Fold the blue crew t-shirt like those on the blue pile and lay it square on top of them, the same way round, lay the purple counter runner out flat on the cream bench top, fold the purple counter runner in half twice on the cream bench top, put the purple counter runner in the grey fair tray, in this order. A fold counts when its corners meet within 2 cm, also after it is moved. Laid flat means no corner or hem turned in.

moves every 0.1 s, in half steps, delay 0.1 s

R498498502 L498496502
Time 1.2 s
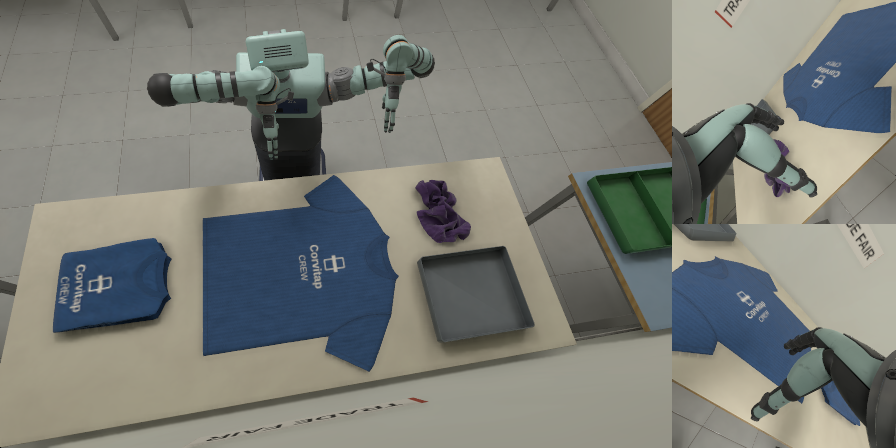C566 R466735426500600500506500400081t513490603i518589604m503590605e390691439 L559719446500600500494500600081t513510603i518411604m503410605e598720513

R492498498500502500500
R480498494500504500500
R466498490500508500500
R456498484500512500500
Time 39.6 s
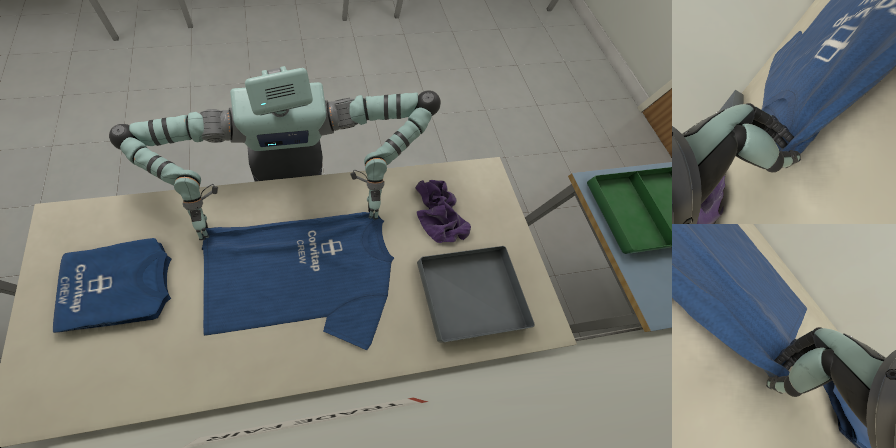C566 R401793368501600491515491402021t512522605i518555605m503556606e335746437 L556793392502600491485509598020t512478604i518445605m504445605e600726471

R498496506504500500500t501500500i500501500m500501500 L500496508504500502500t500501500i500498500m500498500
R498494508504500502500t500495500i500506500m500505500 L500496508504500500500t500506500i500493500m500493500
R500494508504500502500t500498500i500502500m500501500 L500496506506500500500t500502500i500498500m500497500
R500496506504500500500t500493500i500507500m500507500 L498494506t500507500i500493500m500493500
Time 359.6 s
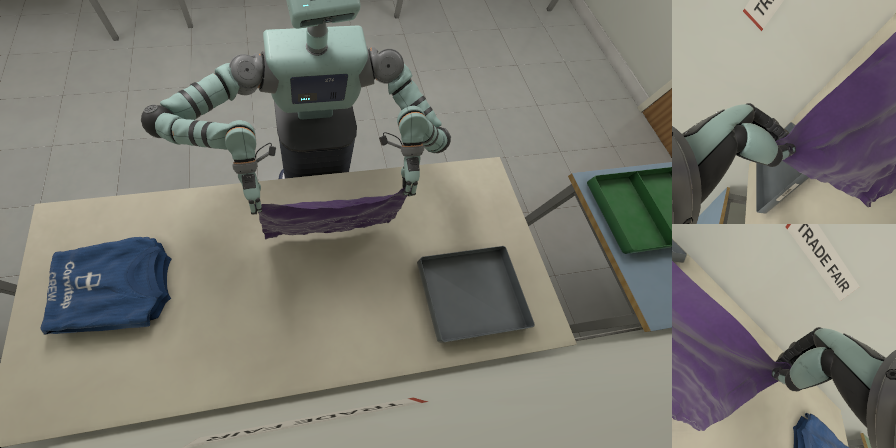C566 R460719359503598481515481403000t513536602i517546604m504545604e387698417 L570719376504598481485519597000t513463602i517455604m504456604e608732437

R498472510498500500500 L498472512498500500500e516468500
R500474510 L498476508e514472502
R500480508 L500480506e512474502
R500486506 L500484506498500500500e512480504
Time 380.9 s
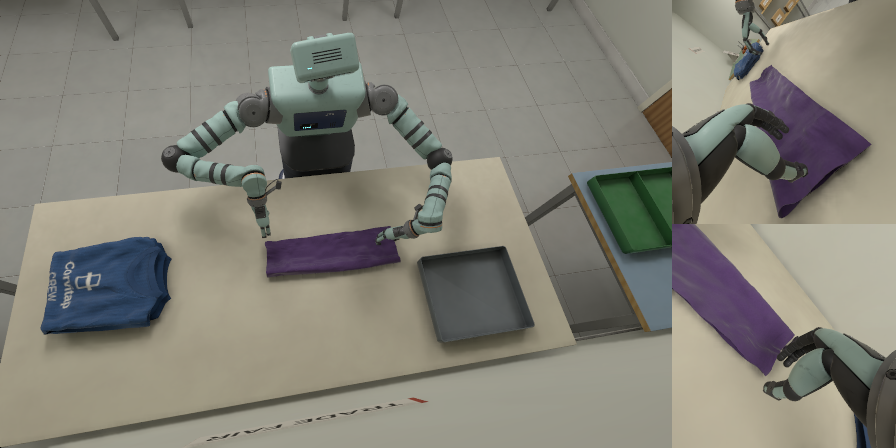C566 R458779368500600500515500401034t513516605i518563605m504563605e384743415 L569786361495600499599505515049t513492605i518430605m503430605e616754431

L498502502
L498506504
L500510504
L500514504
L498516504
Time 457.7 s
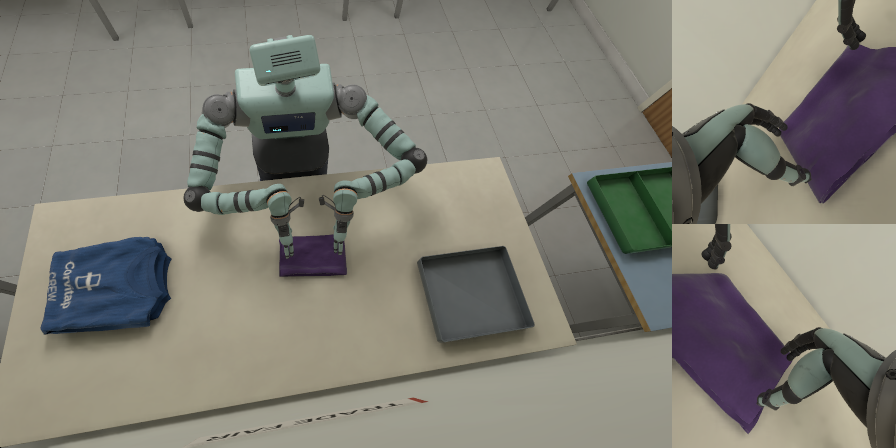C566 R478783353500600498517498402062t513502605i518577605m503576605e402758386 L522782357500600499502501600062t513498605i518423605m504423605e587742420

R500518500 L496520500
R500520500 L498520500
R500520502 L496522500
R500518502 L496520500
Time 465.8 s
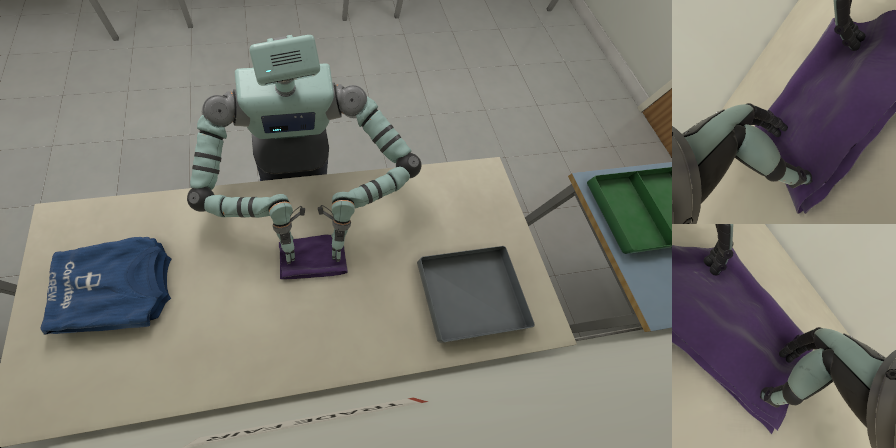C566 R479796352500600500517500402054t512507604i518573605m503574605e402764389 L521796355500600500503500600065t513500605i518422605m503423605e584750420

R498502508t500492501i500506500m500505501 L500500508t500505499i500499500m501496500
Rt500490500i500504500 L500502506t500502500m500499500
Rt501490499i500502500m500505500 Lt500492501i500506501m500503500
Rt501490499 Lt500484501i500509501m500507500
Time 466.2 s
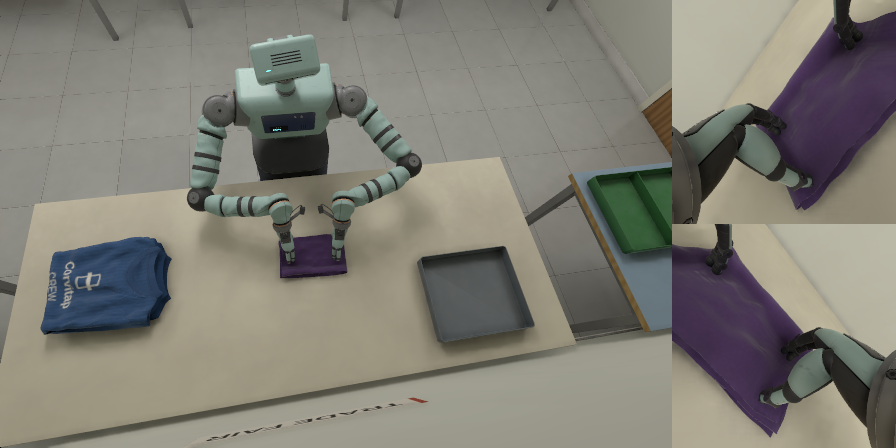C566 R479795353500600500517500402061t512504605i518578605m503576605e402764389 L521796356500600500503500600068t513502604i518422606m504421605e585750421

Rt501491499i500499500m500504500 Lt501477500i500513500m500509500
Rt501492499m500504500
Rm500504500 Lt501488499m500505499
R498502502502500500500t500498500m500501500 Li500505499m500507499
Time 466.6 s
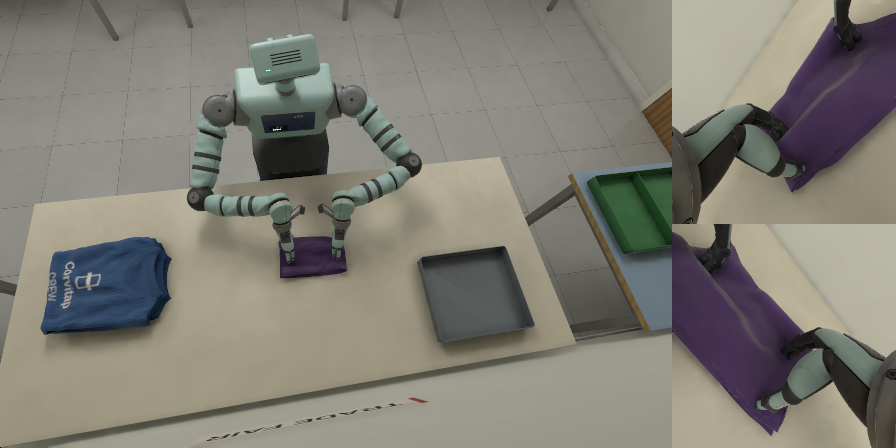C566 R479796353500600500517500402068t513497604i518578605m503577605e402764389 L521795356500600500503500600041t513485605i518433606m504430605e585749421

Rt500507501i500497500m500498500 Li500505499m500507500
Rt500514501i500493500m500496500 Lt500498500i500503500
Rt500520500i500490500m500494500
Rt500516500m500494500 Lm500503500
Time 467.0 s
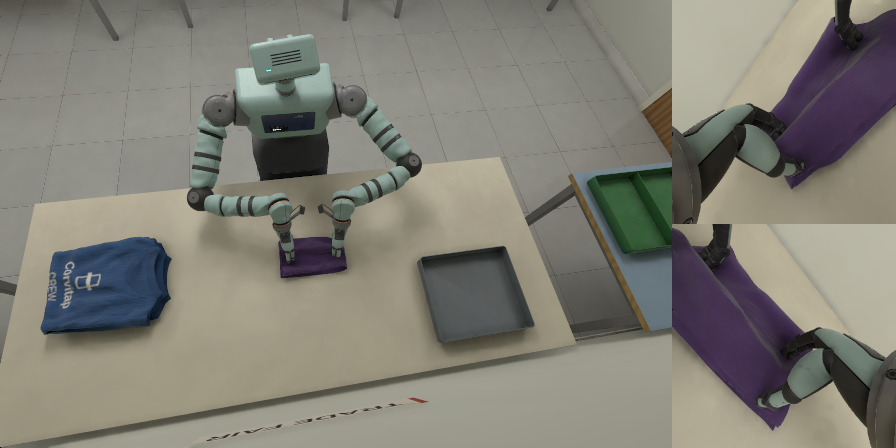C566 R479796353500600501517501402055t513506605i518572605m504575605e402764389 L521795356500600500503500600036t513485605i518436605m504436605e585750421

Rt500509499m500494500 Lt500499500i500501500
Ri500495499m500493500
hold
Ri500497500m500495500
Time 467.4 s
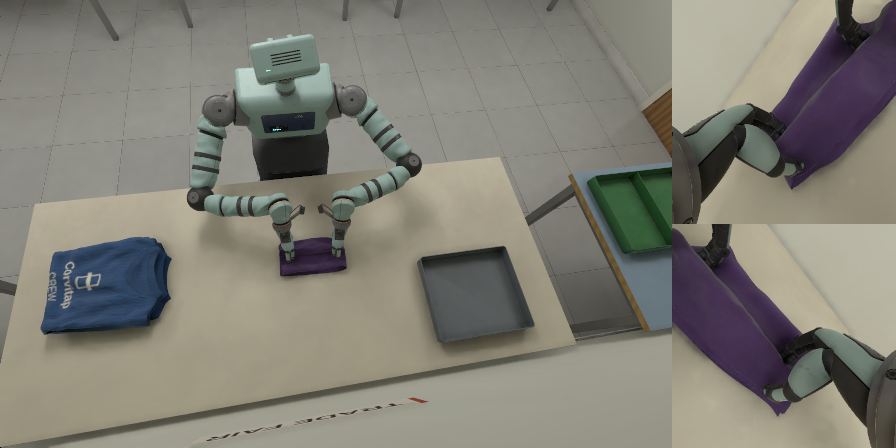C566 R479796353500600501517501402041t513513604i518566605m504568604e402764389 L521795356500600500503500600035t513485605i518437605m504437605e585750421

Rt500501500
Lt500499500
Rm500497500
Rm500498501
Rt501500500 Lt500499500i500499500
Rt500499500i500501500m500500501 Lt500502500i500498500m500498500
Li500497500m500497500
R500502502498500500500m500501500 Lt500502500
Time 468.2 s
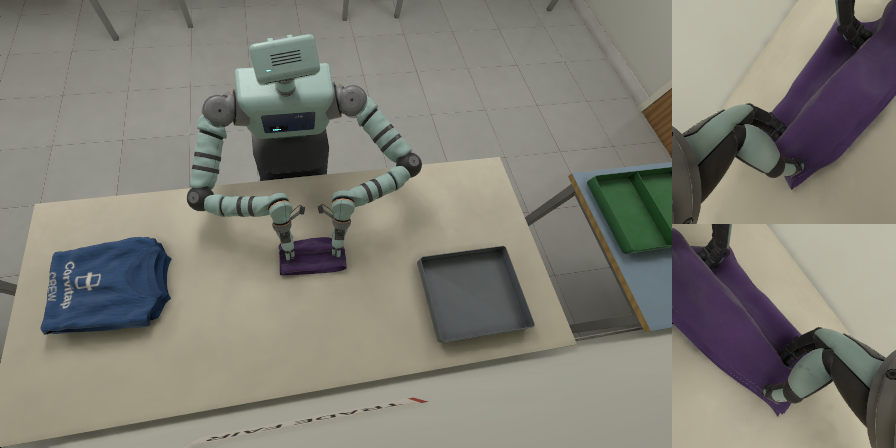C566 R479796353500600501517501402040t513513604i518565605m504565605e402764389 L521795356500600500503500600036t513485604i518436605m504436605e585750421

Rt500503500i500498500m500499500 Lt500499500i500501500m500500501
Rt501511499i500493499m500497499 Li500501500m500500501
R500502500t502519497i499488498m500494499 L500502500498500500500t500493499i500504500m500502500
Rt502522495i499487497m500492498 Lt501485498i500509499m500505499
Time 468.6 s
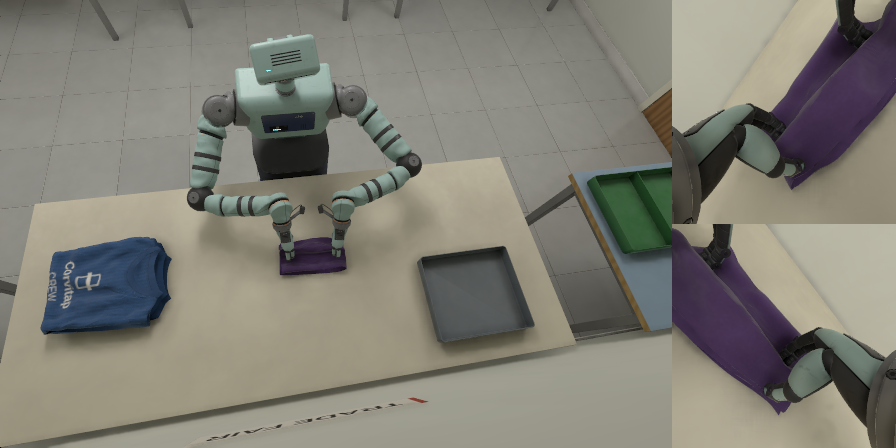C566 R479796353500600500518500402028t513520604i518559604m504563604e402764389 L521795356500600500503500600036t513485604i518436605m504435605e585750421

Rt502518495i500489498m500492499 Lt502477494i500514497m500507498
Rt501513496i500490498m500493499 Lt502479494i500513497m500507498
R498500502498500500500t500509497i500491498m500495499 Lt501485495i499511497m500507498
R498500502m500496500 L500498502498500500500t500492498i499508498m500505500
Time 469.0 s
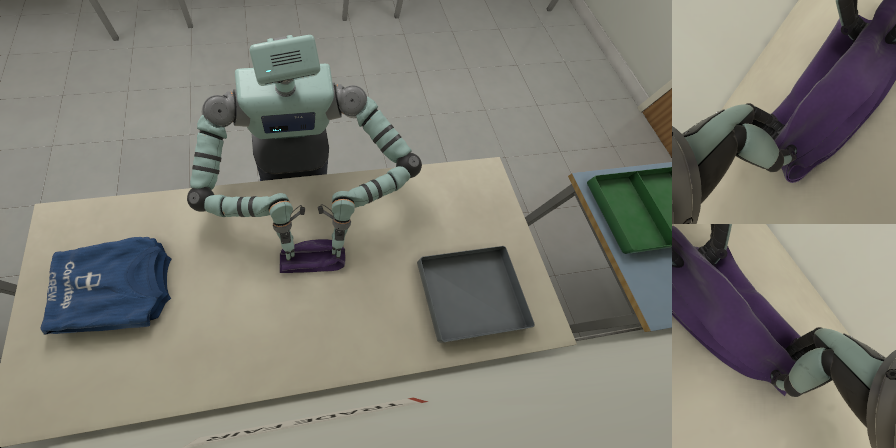C566 R479796353500600499518499402009t514532601i518552603m504554603e402764389 L521796356500600500503500600007t515465600i518447603m504444603e585750421

Rt501510497i500491498m500496500 Lt500493498i500508498m500504500
Rm500496500 Lt500492498i500509498m500504500
Rt501511496i499490497m500496499 Lt500491497i500510497m500505499
Rt501512496i499489497m500495499 Lm500505499
R498502500498500498500t501513496 L498500500498500500500t500490496i499511497m500506499
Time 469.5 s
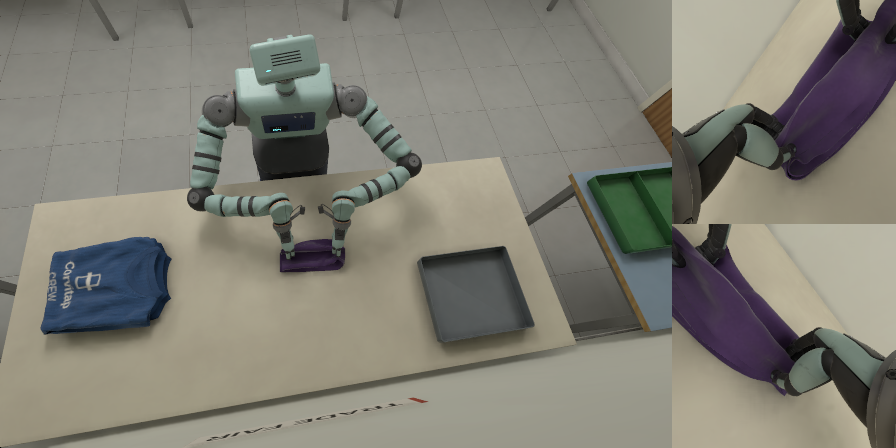C566 R479796353500600499518499402006t514532602i518551604m504551603e402764389 L521796356500600499503501600004t514464601i518448604m504447604e585750421

hold
Rt501514495i499489496m500495499 Lt501489496
Ri499488496 Lt501488495i500512496m500505498
Rt501515494m500494498 Lm500505498
hold
Ri500487495 L500502502
Lt501487495
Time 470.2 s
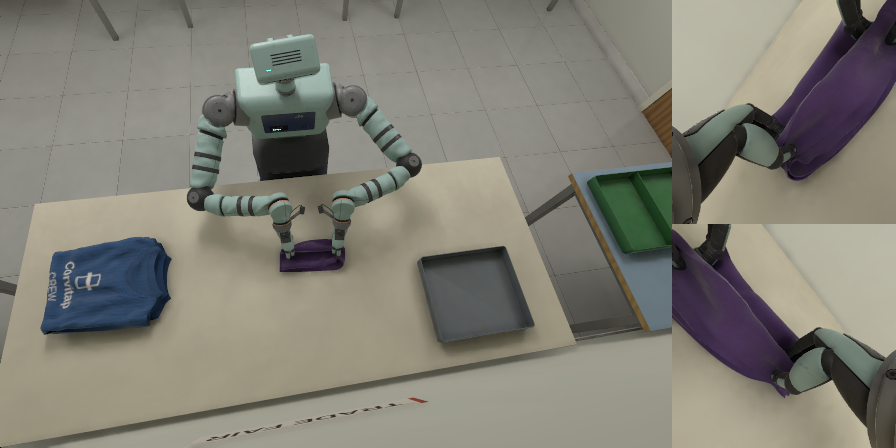C566 R479796352501600498518498402005t513532602i517550605m504550604e401765389 L521796356500600498503502600004t514465602i518449605m503448604e585750421

hold
Lm500506498
Li499513495
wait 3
R498500500498500502500 L500498500498500500500
R498496500 L500494500
R498490500498500500500 L500490500498498500500
R498484500496500498500 L500484500t501486494
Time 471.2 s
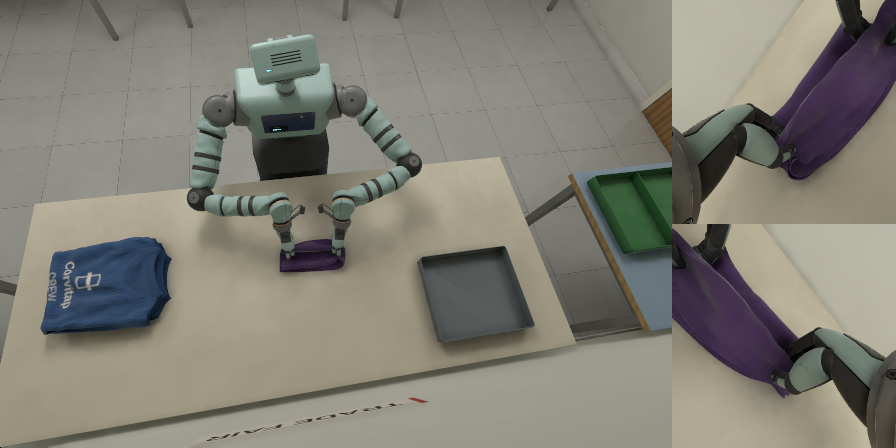C566 R479795352500600497518497402005t513532603i518550605m504550604e401764389 L521795356500600497503503600003t514465602i517449605m503449604e585750421

R498480502m500494498 L500478500496500500500
R498476502496500500500 L500474502
R500470500496500500500t502516494 L500472502496500500500
R500468500496500500500 L500470500494500500500
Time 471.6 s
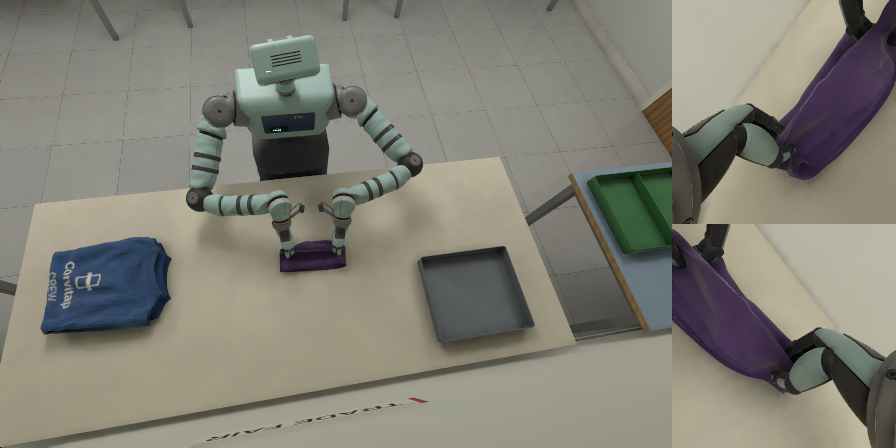C566 R479791352501600494518494402005t513532603i518549604m503550604e401762388 L521791355499600495502505600003t514464602i517449605m503450604e586748421

R498468500494500498500 L500468500494500500500i500514495
R498466500494500498500t502517493i499487495 L500464500494500500500m501505498
R500464502494500500500 L498464500494500500500
R500464500494500500500 L500464500m500506498
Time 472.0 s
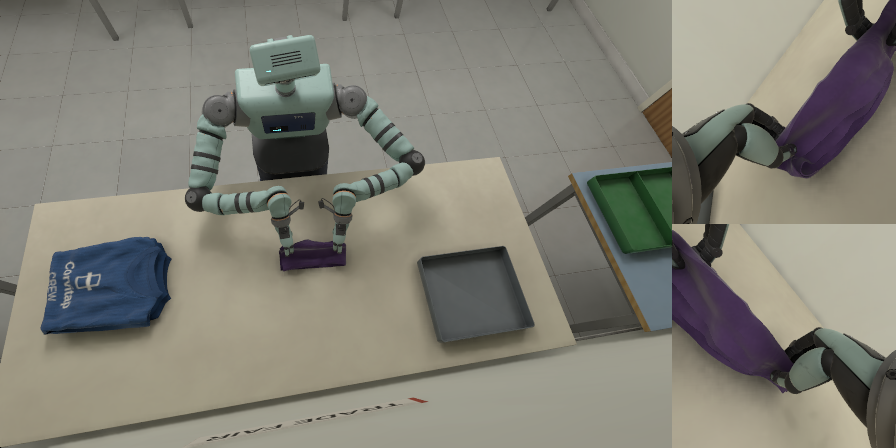C566 R479784351502600491518490402005t513532603i517550605m503550605e401760387 L521784355499599490502510599003t514464602i517449605m504450604e587745421

R500464500494500498500m500493497 L500464500496500500500m500506498
R498464500494500498500 L500464500494500500500
R498464500494500500500 L500464500494500500500t501486494
R498464500494500500500 L500464500494500500500
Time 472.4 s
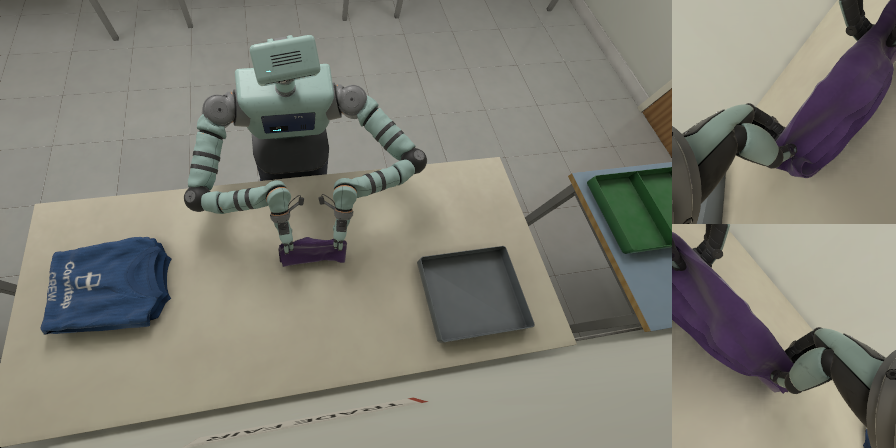C566 R479777351503599486518486403005t513532603i517550605m503550605e402757385 L521777354499599486502514599002t514465602i517449605m503450605e587742421

R498466500 L500466500494500500500e500482498
R498468502496500500500 L498470502494500500500e500482498
R498472502494500498500 L500472502
R500476500 L500474500496500500500
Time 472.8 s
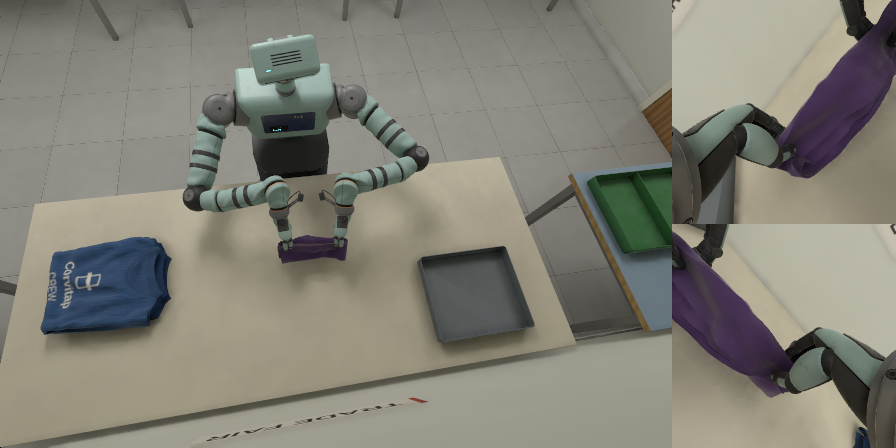C566 R479770350503598482518482403005t513532603i517550605m503550605e402754384 L521770354499598482502518598002t514465602i517449605m504450605e588738421

R500478500498502500500 L500478500
R500480502496502500500 L500482502498500500500
R500484502 L500484502498500500500
R498488502 L498488502
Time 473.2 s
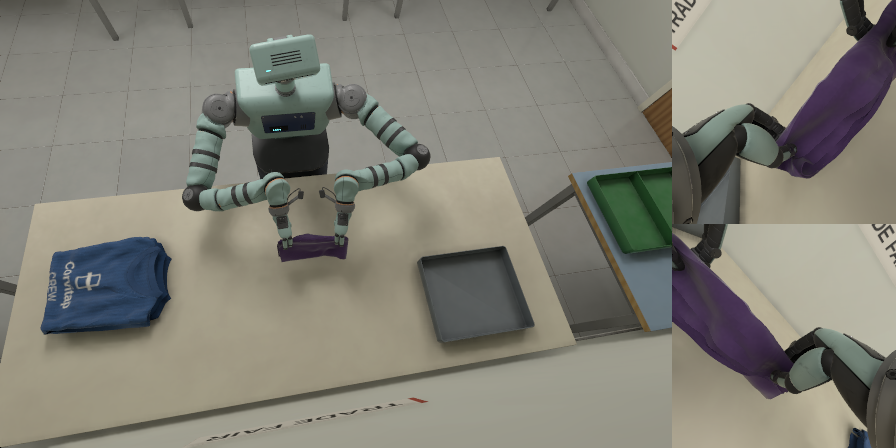C566 R479766350504598480517480404005t513532603i517550605m503550605e403752384 L522766353499598481502519598002t514464602i517449605m504450605e588736421

L498492502498500500500
hold
hold
hold
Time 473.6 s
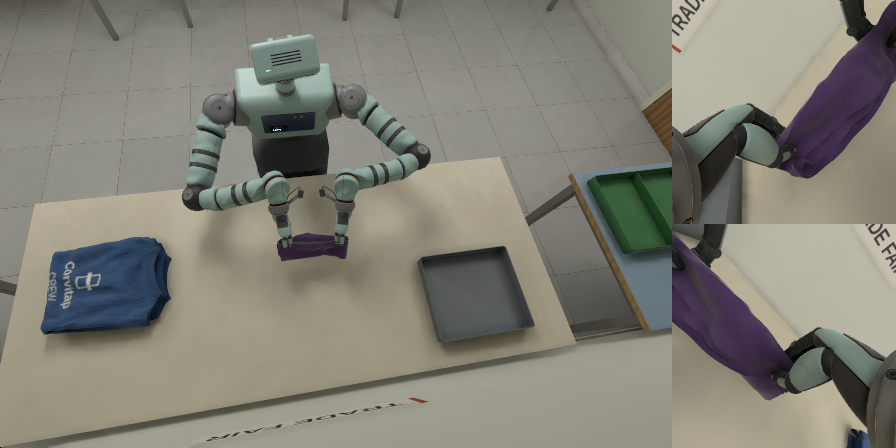C566 R479765350504598480517480404005t513532603i517550605m503550605e403752384 L522765353499598479502521598002t514464602i517449605m504450605e588736421

hold
R498496502
hold
B500502500
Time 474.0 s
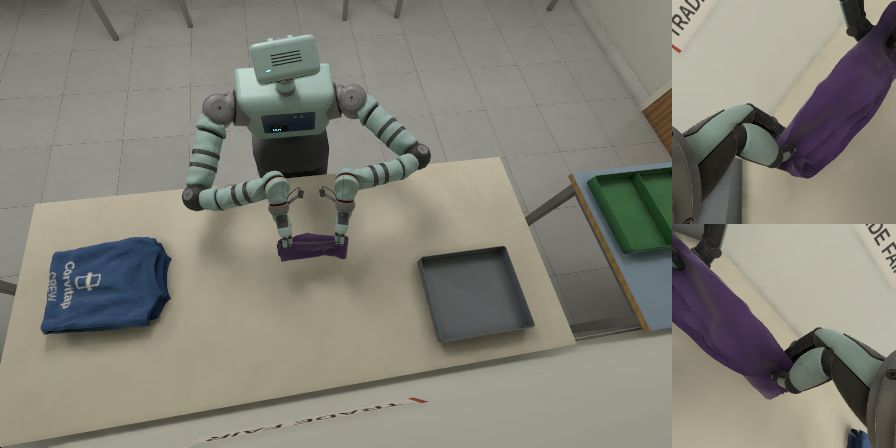C566 R479765350504598480517480404005t513532603i517550605m503550605e403751384 L522765353499598479502521598002t514464602i517449605m504450605e588736421

B500507500
B500514500
B501522500
B501530500
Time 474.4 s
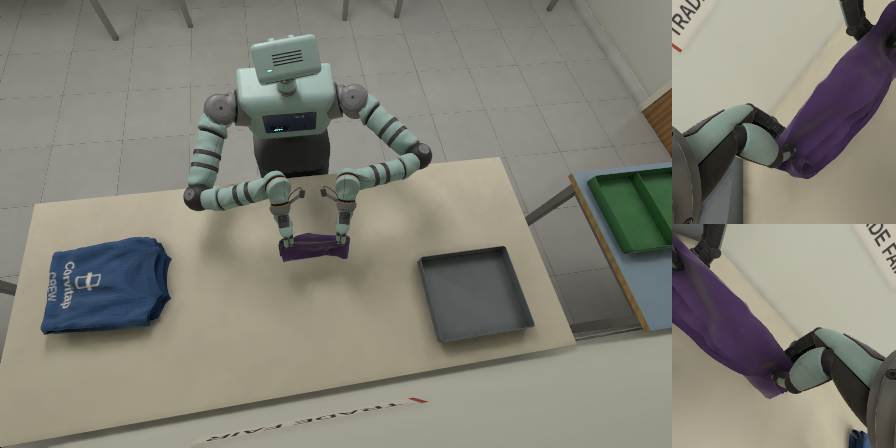C566 R481765350504598480517480404005t513532603i517550605m503550605e406751384 L524765354500598480503520598002t514464602i517449605m504450605e591736421

B501537500
B501543501
B501549501
B501555500
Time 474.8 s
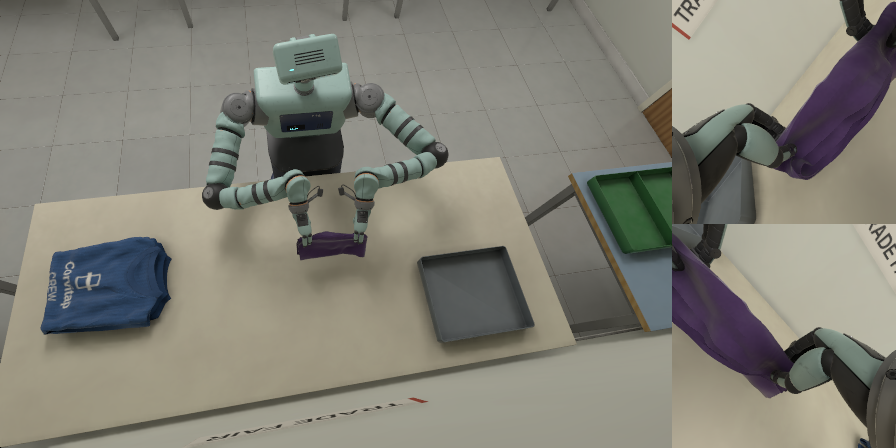C566 R500765352504598480517480404005t513532603i517550605m503550605e427751387 L543765356499598479502521598002t514464602i517449605m504450605e613736424

B502559500
B502563501
B502566501
B502568500
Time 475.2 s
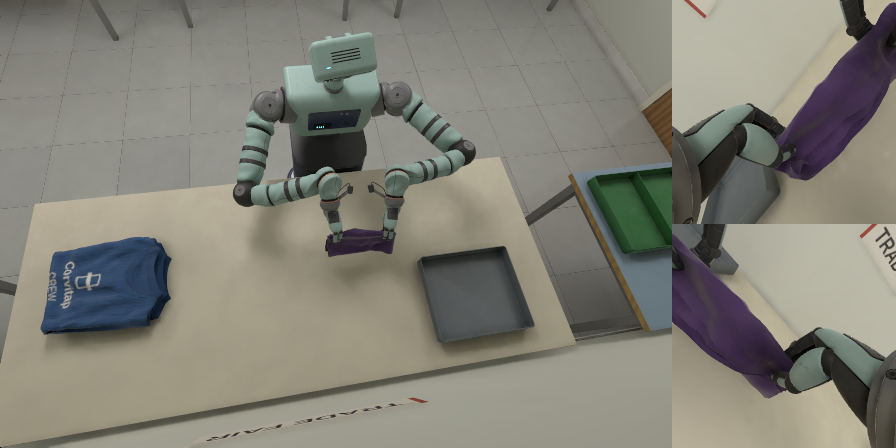C566 R523765355504598480517480404005t513532603i517550605m503550605e447751389 L566765359499598479502521598002t514464602i517449605m504450605e633736427

B501570500
L500496502 B501570501
B502570501
B502569501
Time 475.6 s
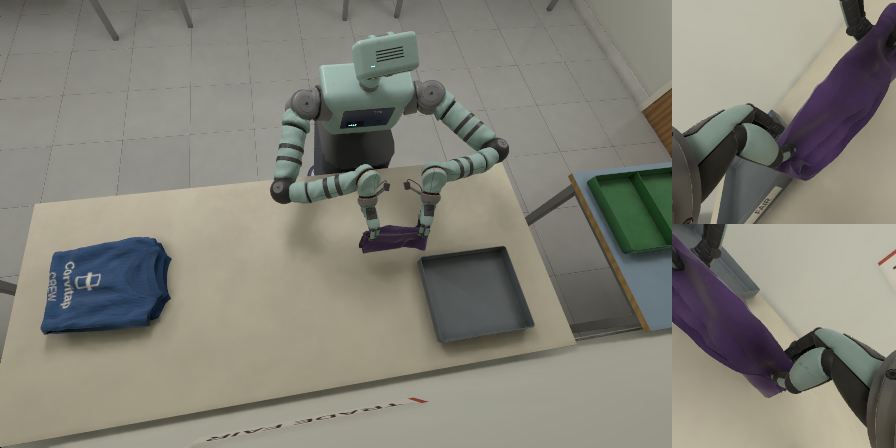C566 R558765360504598480517480404005t513532603i517550605m503550605e486751394 L601765364499598479502521598002t514464602i517449605m504450605e671736432

B502567501
B502564500
B501560500
B501555501
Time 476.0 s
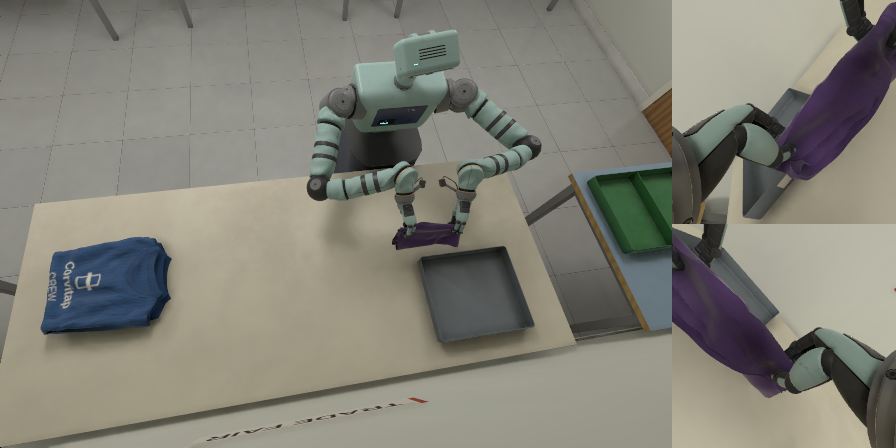C566 R585765363504598480518480404005t513532603i517550605m503550605e508751396 L627765367499598479502521598002t514464602i517449605m504450605e693736435

B501550501
B501545500
B501539500
B501531500
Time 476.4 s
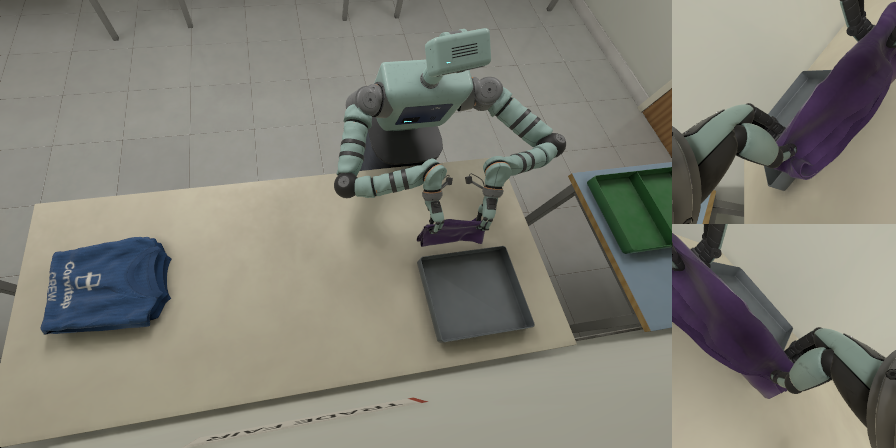C566 R609765367504598480518480404005t513532603i517550605m503550605e534752400 L652765370499598479502521598002t514464602i517449605m504450605e719736438

B501524500
B501517500
B500509500
hold
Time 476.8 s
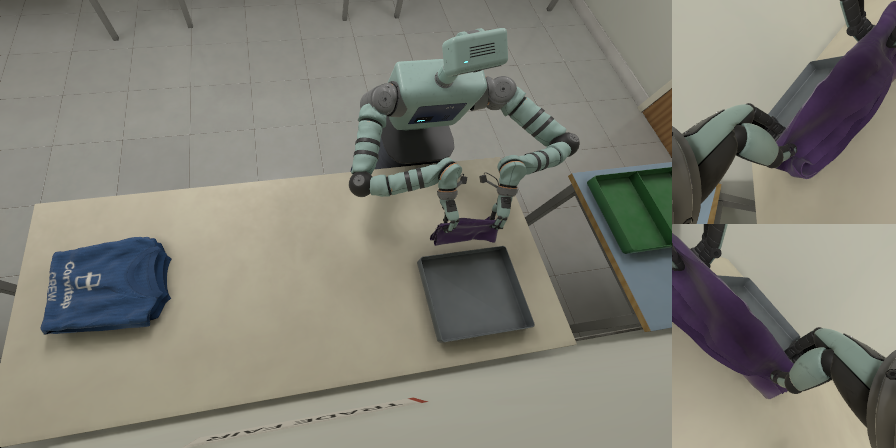C566 R618765368504598480518480404005t513532603i517550605m503550605e541752401 L661765371499598479502521598002t514464602i517449605m504450605e726736439

hold
hold
hold
hold
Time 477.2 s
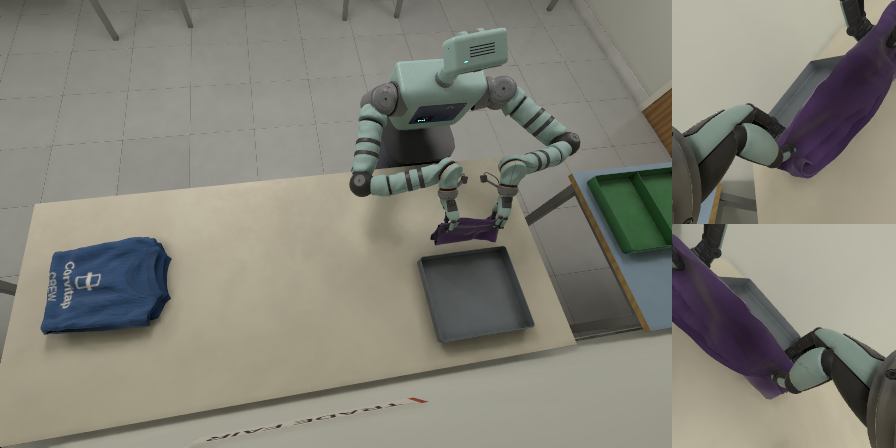C566 R618765368504598480518480404005t513532603i517550605m503550605e542751401 L661765371499598479502521598002t514464602i517449605m504450605e727736439

R500494498 L500496498
R500492492 L500492494
R500492486498498500500 L500490490498498500500
R500490482 L500490486
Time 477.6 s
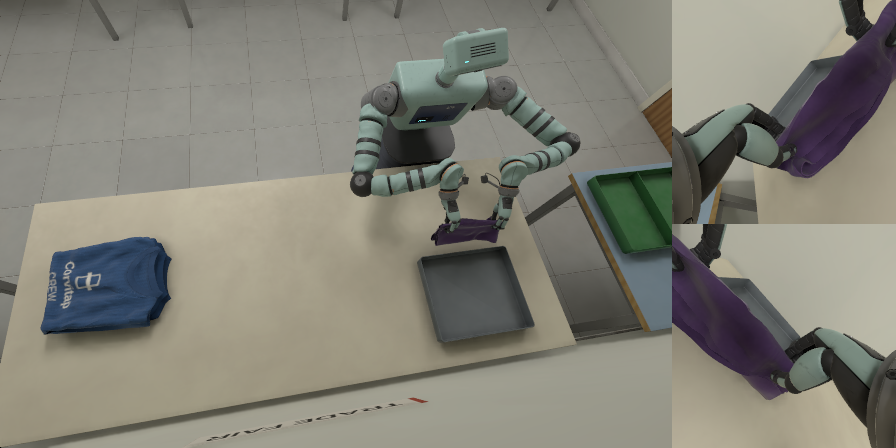C566 R619765366504598480518479404005t513532603i517550605m503550605e542751401 L661764370499598479502521598002t514464602i517449605m504450605e727736439

R500488476498496500500 L500490480498498500500
R502488472496496498500 L502488476496496500500
R502486468496496498500 L502486474496496500500
R502484464496496500500 L502484470496496500500
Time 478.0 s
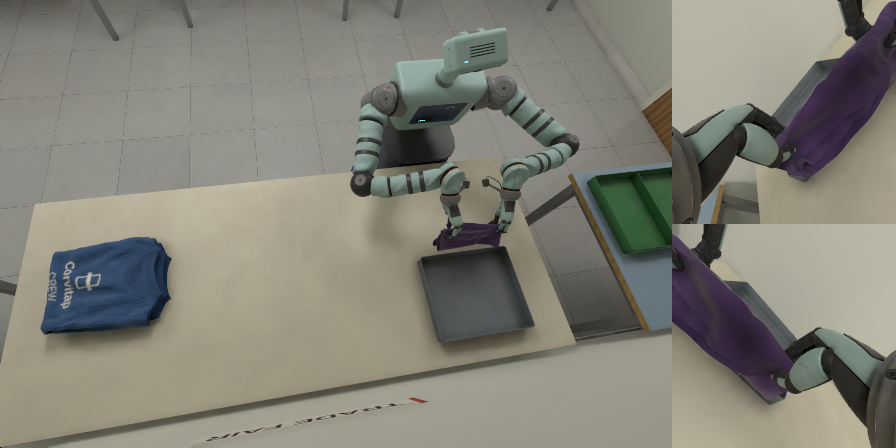C566 R620763360505597478520478405005t513532603i517550605m503550605e543750400 L662763365500597478499522597002t514464602i517449605m504450605e725735437

R504484460496496500500 L504486464496496500500
R504486458494494498500 L506488462496496498500
R504490456494496498500 L504488462494496500500
R504492456494498498500 L504490460494496500500
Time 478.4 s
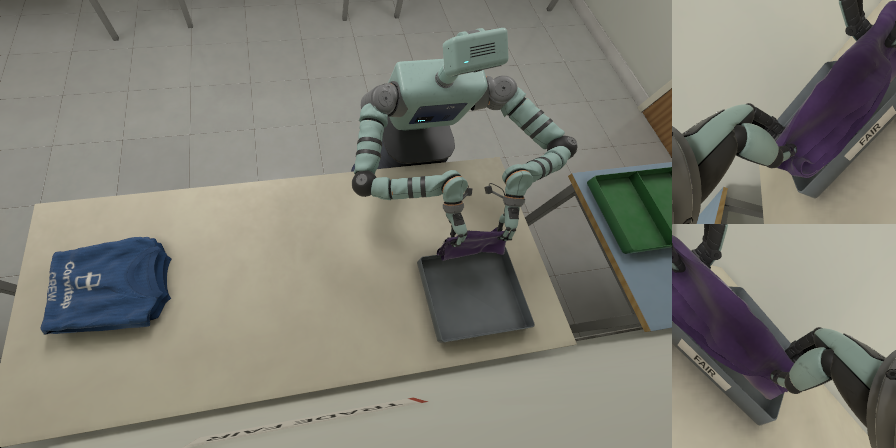C566 R621760350506597476524475406005t513533603i517550605m503550605e544748400 L663761357501597475497525597002t514464602i517449605m504450605e721736434

R504492458 L506492460494498500500
R504494458494500498500 L506494458494500500500
R506498456494500498500 L506498458494500498500
R506502456494500498500 L506500456494500498500
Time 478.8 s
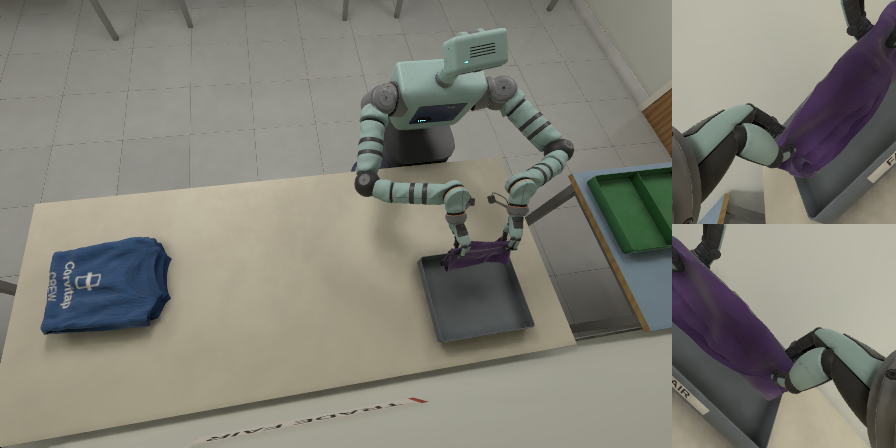C566 R622760340507596473524472407005t513533603i517550605m503550605e547747399 L664760347501596472495528596002t514464602i517449605m504450605e718737431

R506502456494500498500 L506504454494500500500
R506504456494500498500 L508506454494500500500
R506508454494500498500 L508508454494500500500
R504510452494500500500 L506508454494500500500
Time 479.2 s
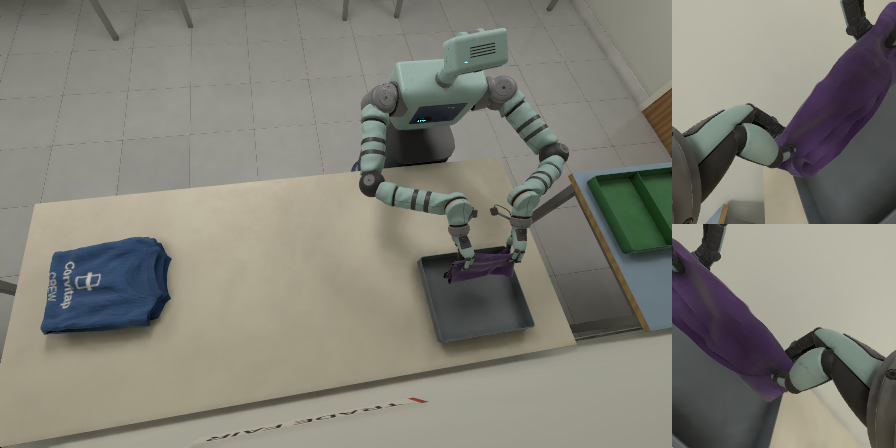C566 R624761331508595470524469408005t513533603i517550605m503550605e550746398 L666761337501595469496531595002t514464602i517449605m504450605e714738428

R506512454494500500500 L506512452494500500500
R506514454494500498500 L506514452494500500500
R506520456 L506518454
R504522458496500498500 L506520458496500500500
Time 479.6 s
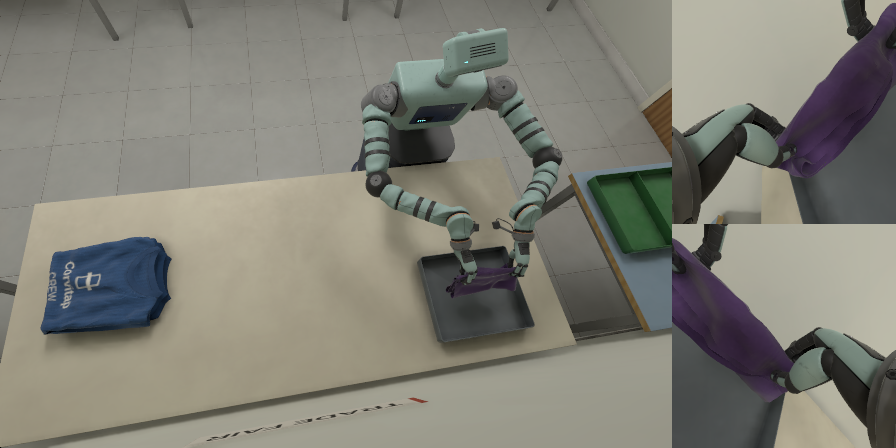C566 R626765318509594466524465409005t513533603i517550605m503550605e558745398 L668765324501594466496534594002t514464602i517449605m504450605e706740424

R504524466 L506522466494500500500
R504526474496500500500 L504526474
R502526484 L502528484
R500524492 L502526492e482506494
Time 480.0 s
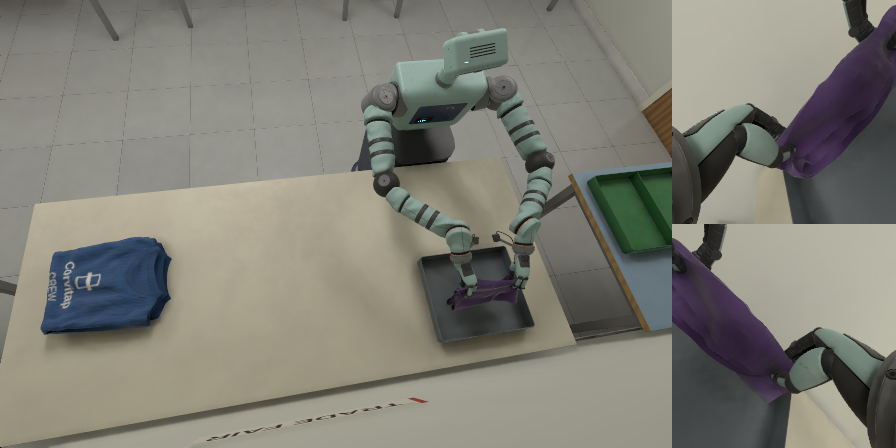C566 R627771310509593464524463410005t513533603i517550605m503550605e563745398 L669771317501593464496536593002t514464602i517449605m504450605e700742422

R498522498 L500522498498500498500
R498520500 L500518502
R500516502 L500514504
R498510504 L500510502
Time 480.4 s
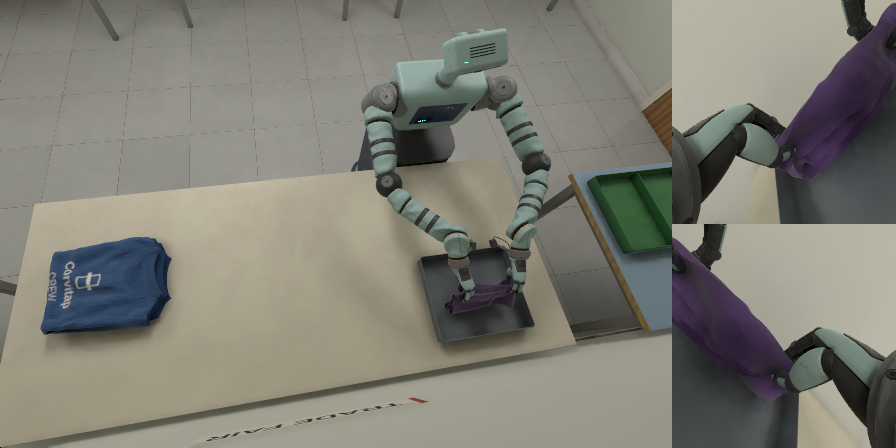C566 R627776309509593464524463410005t513533603i517550605m503550605e565747399 L669777316502593463496537593002t514464602i517449605m504450605e699744421

R498504504
L498498504
hold
hold
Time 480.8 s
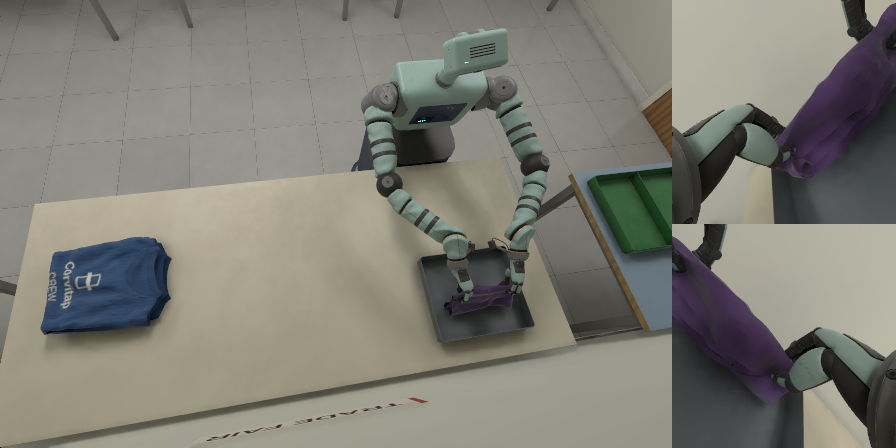C566 R627778309509593464524463410005t513533603i517550605m503550605e565747399 L669778315502593463496537593002t514464602i517449605m504450605e699744421

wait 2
R498496506
L500494506
hold
L500496504
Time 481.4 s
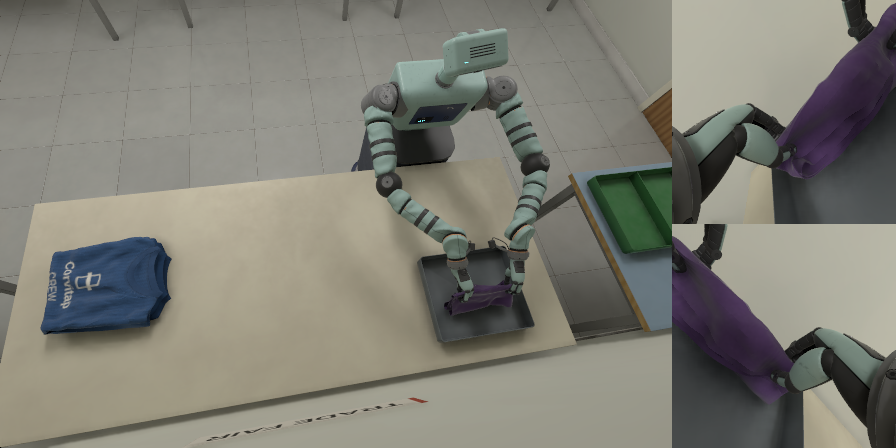C566 R627778309509593464524463410005t513533603i517550605m503550605e565748399 L669778316502593463496537593002t514464602i517449605m504450605e699744422

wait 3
R498498506 L500498506
R498500510e500496500 L498502510
R496504512502500500500 L498504512502500500500
R496506514 L498506514504498500500
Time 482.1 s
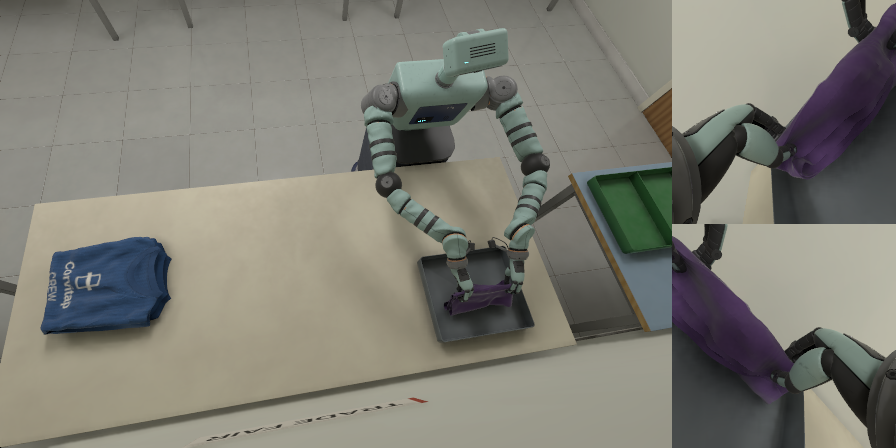C566 R627778310509593464524463410005t513533603i517550605m503550605e563747399 L669779316502593463496537593002t514464602i517449605m504450605e700744422

R498510518504500500500 L498510518504498500500
R496508518 L498510518504500500500
R496508520506500502500 L498508518506500500500
R496508520508500502500 L496506520508500502500
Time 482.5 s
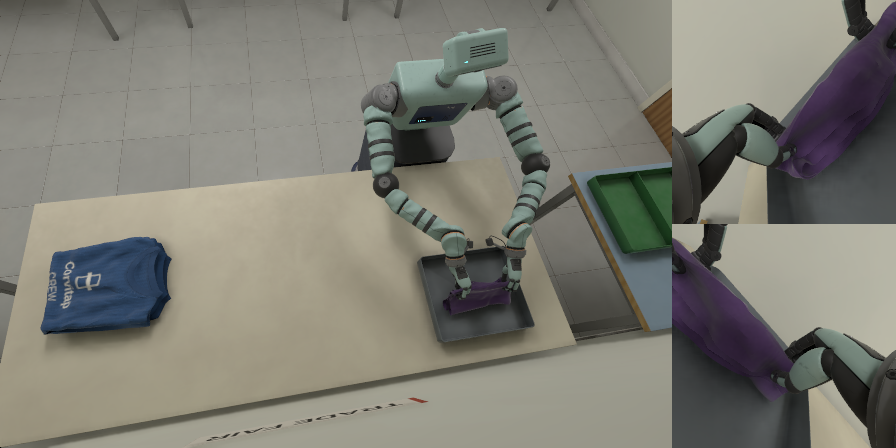C566 R627781313509594467524466409005t513533603i517550605m503550605e561750399 L669781320502594466495534594002t514464602i517449605m504450605e702746423

R496504520508500502500 L498506520508500500500
R496504520508500502500 L498506522508500500500
R496506520510500502500 L498504522510500500500
R496504522510500502500 L496504520510500500500
